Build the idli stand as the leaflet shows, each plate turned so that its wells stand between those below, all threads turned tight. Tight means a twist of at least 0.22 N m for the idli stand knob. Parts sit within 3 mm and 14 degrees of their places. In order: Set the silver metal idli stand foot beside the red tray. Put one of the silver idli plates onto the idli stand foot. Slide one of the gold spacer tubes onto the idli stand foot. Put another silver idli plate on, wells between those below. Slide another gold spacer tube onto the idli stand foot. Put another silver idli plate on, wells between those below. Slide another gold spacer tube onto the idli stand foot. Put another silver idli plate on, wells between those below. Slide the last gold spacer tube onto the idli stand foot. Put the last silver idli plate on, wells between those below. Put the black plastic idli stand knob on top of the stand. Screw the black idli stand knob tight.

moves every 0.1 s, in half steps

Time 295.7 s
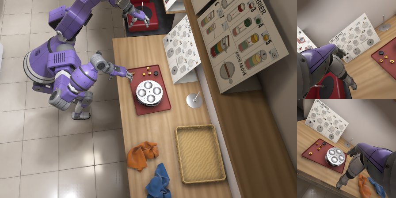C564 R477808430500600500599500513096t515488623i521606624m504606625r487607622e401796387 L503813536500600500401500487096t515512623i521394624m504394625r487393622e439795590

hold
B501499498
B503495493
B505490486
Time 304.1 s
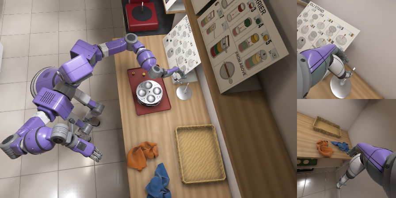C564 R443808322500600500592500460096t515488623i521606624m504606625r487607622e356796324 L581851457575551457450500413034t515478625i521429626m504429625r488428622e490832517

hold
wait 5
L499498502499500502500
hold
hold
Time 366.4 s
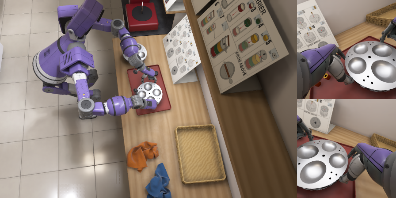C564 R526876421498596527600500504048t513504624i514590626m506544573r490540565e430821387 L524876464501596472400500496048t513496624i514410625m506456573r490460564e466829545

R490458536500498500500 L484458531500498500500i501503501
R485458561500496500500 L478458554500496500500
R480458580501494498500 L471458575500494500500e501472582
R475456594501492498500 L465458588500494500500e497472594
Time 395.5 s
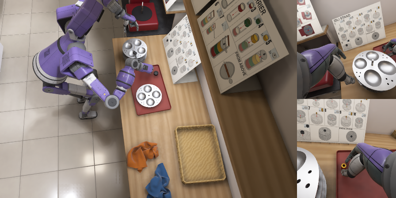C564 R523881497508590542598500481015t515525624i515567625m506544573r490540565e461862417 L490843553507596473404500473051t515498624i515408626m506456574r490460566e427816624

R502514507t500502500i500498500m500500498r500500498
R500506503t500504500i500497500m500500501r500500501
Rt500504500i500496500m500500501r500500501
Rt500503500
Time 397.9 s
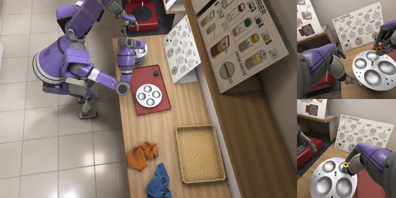C564 R502845523492590542598499520005t515532624i516560626m507544569r490540561e480848438 L490843553507596474404500473051t515498624i515408626m506456574r490460566e427816624

R470500535502484501500
R485506518
R495504506500496500500t502505499m500500499r500501500
hold
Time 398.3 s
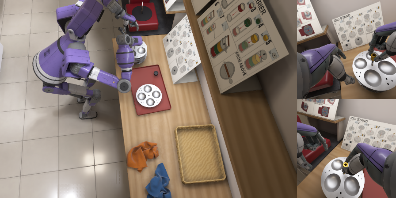C564 R497845528488590542596500527005t515532625i516560626m507544569r490541561e481849441 L490843553507596473404500473051t515498624i515408626m506456574r490460566e427816624

hold
hold
hold
hold
R500506500
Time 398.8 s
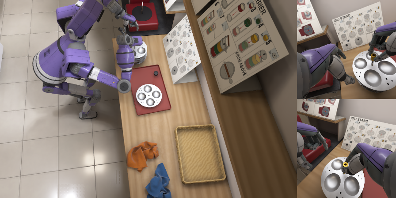C564 R497845528488590542596500528005t516532625i516560626m507544568r490541561e481849441 L490843553507596473404500473051t515498624i515408626m506456574r490460566e427816624

R500512500
R500514500
R500512500
hold
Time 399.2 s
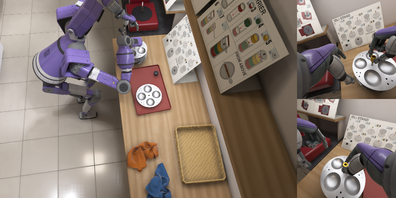C564 R497848528488590542596500528005t516532625i516560626m507544568r490541561e480851440 L490843553507596473404500473051t515498624i515408626m506456574r490460566e427816624

hold
hold
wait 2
R500516500e496502492
R500532500
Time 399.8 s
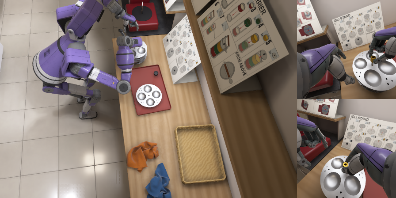C564 R497850528488590542596500528005t516532625i516560626m507544568r490541561e480851439 L490843553507596473404500473051t515498624i515408626m506456574r490460566e427816624

R500536500
R500532500
R500524500
R500516500t500503499i500496499
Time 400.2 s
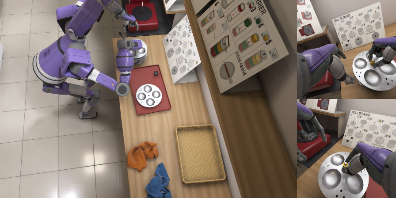C564 R497856528488590542596500528005t516532625i516560626m507544568r490541561e478855437 L490843553507596473404500473051t515498624i515408626m506456574r490460566e427816624

R500508500t500501500i500499500
R500504500t500499500i500501500
R500502500t500499500i500501500
Rt500498500i500502500
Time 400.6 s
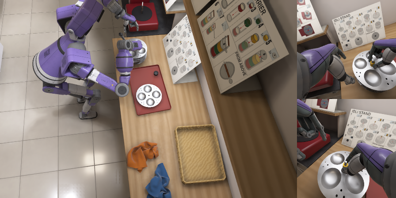C564 R497858528488590542596500528007t516531625i516561626m507544568r490541561e477856437 L490843553508596473404500473051t515498624i515408626m506456574r490460566e427816624

Rt500498500i500503500
Rt500495500i499506500m500500501r500500501
Rm500500502r500499503
Rr500499504
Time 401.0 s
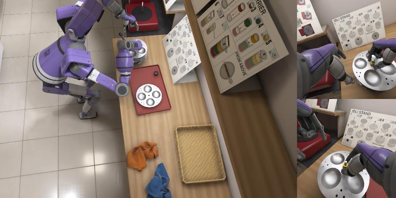C564 R497858528488590542596500528013t516527625i515567626m507544569r490541562e477856437 L490843553507596473404500473051t515498624i515408626m506456574r490460566e427816624

Rm500500502
Rm500500502r500500502
R501498498m500500502
R504486485t499494500i500506500m499500502r500500501
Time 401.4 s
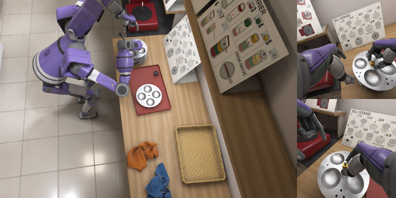C564 R498857527488590542596500528015t516526625i515568626m507544572r490540565e477856437 L490843553507596473404500473051t515498624i515408626m506456574r490460566e427816624

R507474470t499489500i500511500m499500502 L501500498
R513468451499502502500t500484500i500516500 L504502493
R518470439t500482499i500517499m500500501 L508506481
R522488422497504500500t500485499i500514499 L519512456500502500500
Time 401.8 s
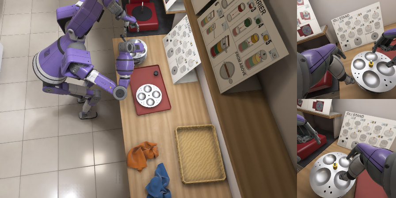C564 R501851516488590541596500527043t515507624i515587626m506544574r490540566e476852430 L492844550508596473404500473051t515498624i515408626m506456574r490460566e429816623

R525510408496504499500t500491500 L527518431500506500500
R525522406496506499500 L530520421500506500500
R525524406496506499500 L532520419500506500500e564500446
R524524403496506499500 L533522418500506500500e563500438
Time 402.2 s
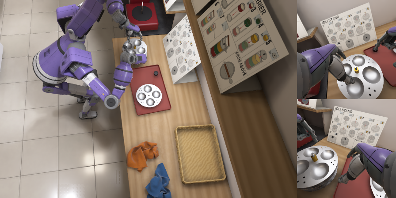C564 R506856495491592539597500522052t515501625i515592625m506544574r490540566e464851412 L498849533506596473402500478051t515498624i515408626m506456574r490460566e443816612

R525524406496506499500 L532522419500506500500e556504440
R525526406496506499500 L532522419500506500500e553504435
R524524403496508499500 L533522418498506499500e547504435
R524524403496508499500 L533524418498506499500
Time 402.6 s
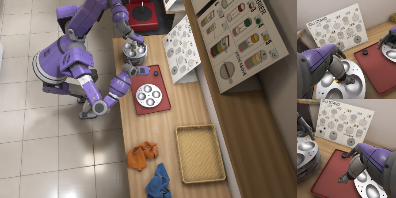C564 R512861474494593536599500517052t515501625i515592625m506544574r490540566e448844397 L505854515504596473402499483051t515498624i515408626m506456574r490460566e455817598

R525524406496506499500e437440454 L532524419498506499500
R526524404493506499500e440430460 L533530418500506500500
R524524403494506498500 L533534418500506497500
R523526404496506499500 L532538419500506497500
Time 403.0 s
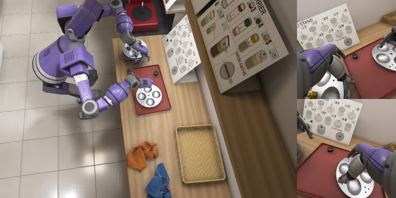C564 R517867453496594533599500513052t515501625i515592625m506544574r490540566e436830389 L512860497503596473401500487051t515498624i515408626m506456574r490460566e463820582

R524524403496508499500 L531542416498506499500
R526524404496508499500 L533542418498506499500e518522423
R526524404494508500500 L532542419498506499500e513518422
R526524404494506500500 L534540419498508499500
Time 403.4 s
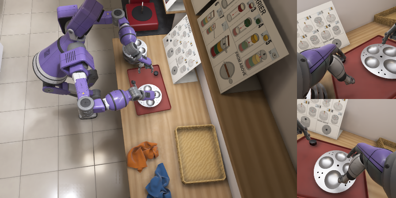C564 R523872432497595530600500508052t515501625i515592625m506544574r490540566e431818387 L519870479501596472400499492051t515498624i515408626m506456574r490460566e467825564

R523522407496506499500 L532538422
R517518428496506499500 L525530440500504497500
R511512449 L518522457500504497500
R507506477 L510510479
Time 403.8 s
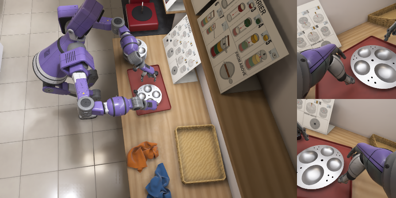C564 R526875417499596528600500505052t515501625i515592625m506544574r490540566e430818387 L524876467501596472400500496051t515498624i515408626m506456574r490460566e467829549

R504504493
R500500500 L502500501500500500500
hold
L500500500
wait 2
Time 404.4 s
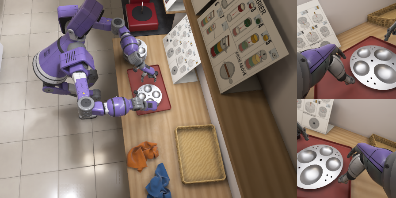C564 R526876417499596528600500505052t515501625i515592625m506544574r490540566e430818387 L524876467501596472400500496051t515498624i515408626m506456574r490460566e467830548

R499516502 L500514500
R500530503 L500528497
R500540506 L500538494e498514493
R500538506 L501538493
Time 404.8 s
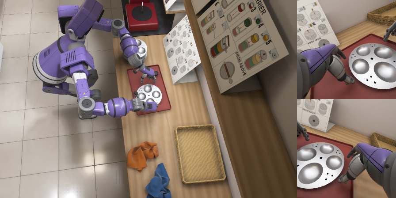C564 R526881418499596528600500505052t515501625i515592625m506544574r490540566e431820387 L524881466501596472400500496051t515498624i515408626m506456574r490460566e466832548

R499526510 L501526490
R500510513t500501500i500496500 L500512487t500498500i500502500
R498504512t500504500i500494500 L499504489t500496500i500504500
R499502507i500495500 L499500492t500496500
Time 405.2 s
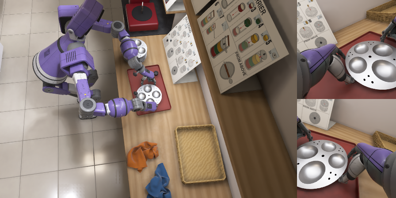C564 R526884420499596528600500505049t514502625i515590625m506544574r490540566e432822387 L524885464501596472400500496049t514497624i515409626m506456574r490460566e466834545

Lt501500500i501500500
Rt501504500 Lt501499500i500501500m500500499r500500499
Rt502501500i501497500
Rm500500499r500500499 Lt502498500m500500498
R500496503 L500496497r500500499
R498482506t501502500i501496500 L499482502
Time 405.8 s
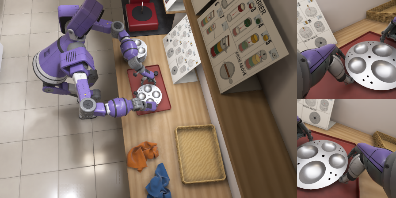C564 R526884420499596528600500505048t514502624i514588625m506544573r490540565e432822388 L524884464501596473400500495048t513497624i514410625m506456573r490460565e466834544

R498466512 L495466506498498499500
R494456529500498500500 L488456524498496499500
R488452548500496500500 L482454543500496500500
R484452568500492500500 L474452562499494502500e506468568
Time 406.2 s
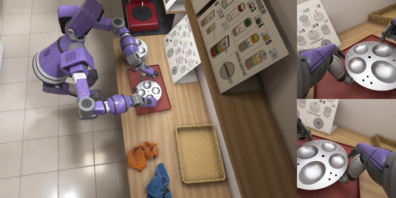C564 R525876426498596527600500506048t513502624i514587625m506544573r490540565e431819387 L522876469502596472400500493049t513497624i514410625m506456572r490460565e467830551

R481452581500490500500 L468450575499492502500e502466578
R480452585500490500500 L466450581500490500500e496468583
R479448587502490501500 L464450582500490500500e491470579
R480450585502490501500e535564514 L464450580502492501500e486472575
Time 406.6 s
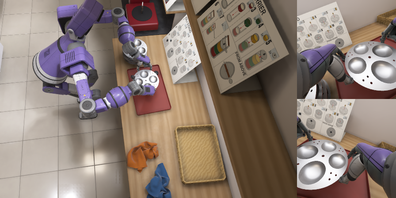C564 R521866443496596527599500512048t513502624i514587625m506544573r490540565e434826388 L515866486505596472401501486049t513497624i514410625m506456572r490460565e466823569

R479450590500490500500e549568523 L464450582500492503500e481472575
R479452590500490500500 L466452581500490503500e478476573
R478454588502490501500 L466454581502490501500e473478572
R479454590500490500500 L466454584500490500500e466472574
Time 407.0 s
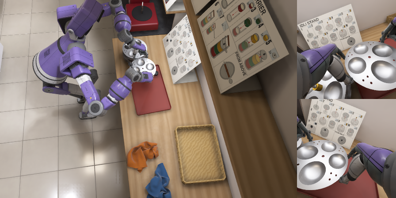C564 R516856462494596527598500519048t513502624i514587625m506544573r490540565e446839395 L508856504506596473402500479049t513497624i514410625m506456572r490460565e461818585

R478456591500490500500 L465454585500492500500
R477462596502488501500 L462460588502490501500
R477468596500488500500 L462468588500490503500
R477478596500490500500 L462478588499490502500
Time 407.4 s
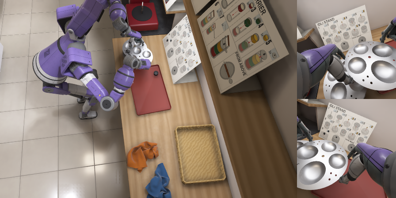C564 R512848481492596526596500527048t513502624i514587625m506544573r490540565e462844407 L500848523508596473404500473049t513497624i514410625m506456572r490460565e452815602

R477486598500490500500 L461484590500490500500e439494572
R477492598500488500500 L462492588502490501500e437498565
R477496593500488500500 L466496584502490501500e436502561
R482498571500492500500 L471498565502492501500
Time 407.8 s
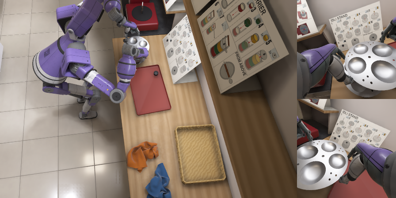C564 R507846502490596525594500534048t513502624i514587625m506544573r490540565e474845423 L492846542510596474406500465049t513497624i514410625m506456572r490460565e438815616

R486498551503494500500 L480498546500494500500
R494498526 L490498521
hold
hold
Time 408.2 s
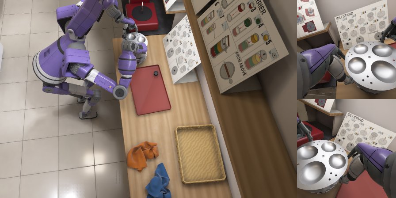C564 R505845508490596526593500536048t513502624i514587625m506544573r490540565e477845428 L489846548510596474407500463049t513497624i514410625m506456572r490460565e433816621

R499500502
L500500500
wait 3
R499514502 L501512498
R499526502 L501524498
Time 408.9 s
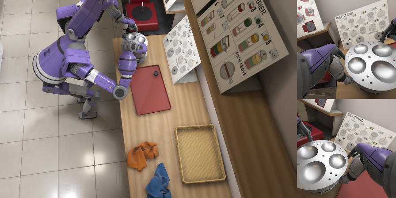C564 R505847508490596526593500536048t513502624i514587625m506544573r490540565e476846427 L489847549510596474407500463049t512497624i514410625m506456572r490460565e433816621

R500526500 L500526497
R500522500 L500522497
R499514502
hold
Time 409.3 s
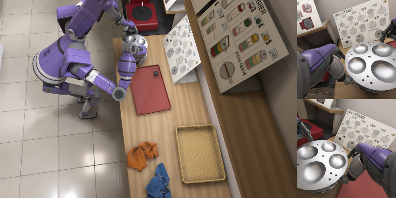C564 R505851508490596526593500536048t513502624i514587625m506544573r490540565e475849426 L489851548510596474407500463049t512497624i514410625m506456572r490460565e433819621

L500500500
hold
hold
L500500497
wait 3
R499502502 L501500498
L501502498
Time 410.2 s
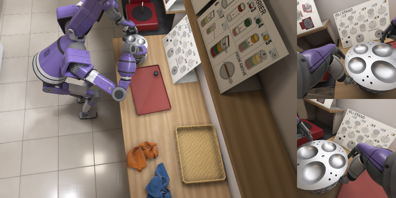C564 R505851508490596526593500536048t513502624i514587625m506544573r490540565e475849426 L490851548510596474407500463049t512497624i514410625m506456572r490460565e433819621

R499504502 L501504498
R499506502 L500506497
R499506502 L500506497
R499504502
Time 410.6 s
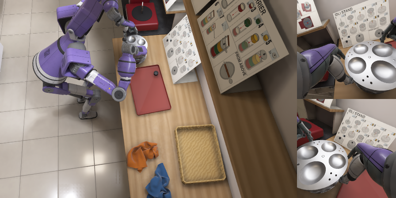C564 R505852508490596526593500536048t513502624i514587625m506544573r490540565e474849426 L490853548510596474407500463049t512497624i514410625m506456572r490460565e433820621

hold
hold
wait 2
R499508502 L500508500
R499516502 L500514500
